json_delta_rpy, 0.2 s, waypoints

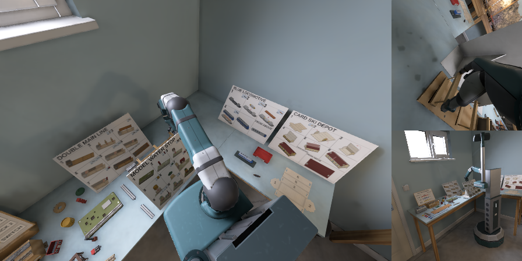R 573 -41 84, -3 28 -96, -96 -29 -6, 60, tips 14 -3 125, 15 100 125, 6 45 63. Base. Camera 4 132 858, 53 -34 -78, -54 -84 0

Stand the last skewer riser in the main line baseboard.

{"arm": {"position": {"x": -1.1, "y": -1.5, "z": -1.8}, "rotation": {"roll": 0.4, "pitch": -0.3, "yaw": 0.0}, "grip": 0.47, "thumb": {"thumb_x": 1.1, "thumb_y": 21.0, "thumb_z": 1.1}, "index": {"index_x": -0.1, "index_y": -20.1, "index_z": 2.4}, "middle": {"middle_x": 0.0, "middle_y": 0.1, "middle_z": 0.0}}}
